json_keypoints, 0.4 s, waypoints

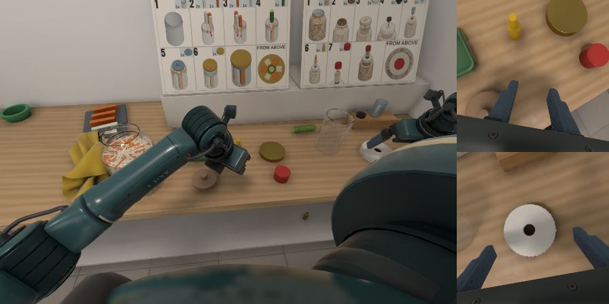R 230 -676 66, 36 -25 -90, -56 -83 0, 110. L 398 -233 69, 19 -41 -89, -91 -41 -1, 43. Camera 99 -42 474, 61 -36 -71, -51 -86 0
{"right": {"points": [186.3, -646.6, 173.5, 266.3, -622.6, 65.6, 193.5, -730.3, 66.0]}, "left": {"points": [375.0, -183.4, 175.9, 369.4, -245.6, 68.8, 426.4, -219.9, 69.2]}}

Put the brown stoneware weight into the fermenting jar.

{"right": {"points": [186.3, -646.5, 173.6, 266.3, -622.5, 65.6, 193.5, -730.2, 66.1]}, "left": {"points": [407.6, -99.7, 186.5, 401.7, -161.6, 79.2, 458.6, -135.9, 79.5]}}
